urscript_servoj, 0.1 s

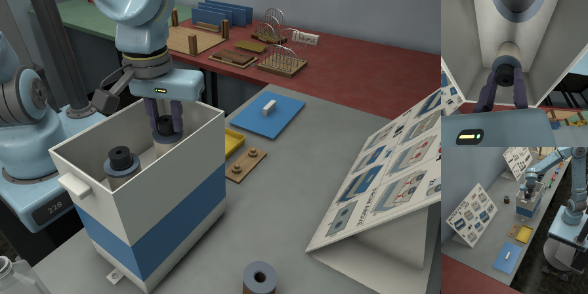R joints 44 17 71 123 -37 62 -93, 409 98 235, 0 0 -100, -91 -41 0, 29. Torso joints 456. Camera 756 -162 516, -50 60 -63, 78 63 -2
servoj([0.7735, 0.3015, 1.2392, 2.1400, -0.6519, 1.0881, -1.6173])
rq_move(154)
set_torso([0.456])

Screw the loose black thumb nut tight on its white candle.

servoj([0.6628, 0.2500, 1.1061, 2.1358, -0.5721, 1.0643, -1.2048])
rq_move(176)
